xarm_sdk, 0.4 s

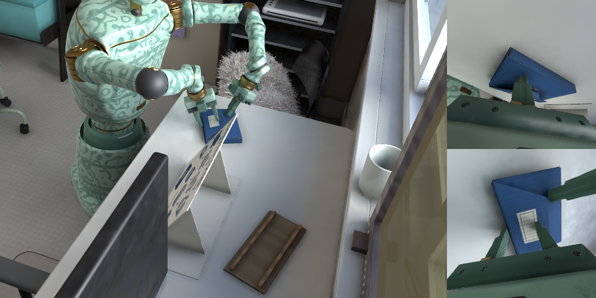R 462 26 39, 29 23 -93, 73 58 37, 55. L 499 117 38, -26 -44 -86, 86 -51 1, 0. Base. Camera 1115 -1160 1065, -33 68 -65, 86 50 9
right.set_servo_cartesian([462.0, 26.3, 39.2, 158.4, 0.0, 128.7])
right.set_gripper_position(427)
left.set_servo_cartesian([499.0, 117.3, 38.2, 179.6, 30.8, 59.2])
left.set_gripper_position(0)
base.move(0.0, 0.0, 0.0)

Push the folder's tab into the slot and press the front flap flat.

right.set_servo_cartesian([461.1, 25.6, 37.1, 161.5, -0.1, 128.7])
left.set_servo_cartesian([498.4, 117.1, 34.7, 179.8, 30.7, 59.3])
base.move(-0.1, 0.1, 0.0)
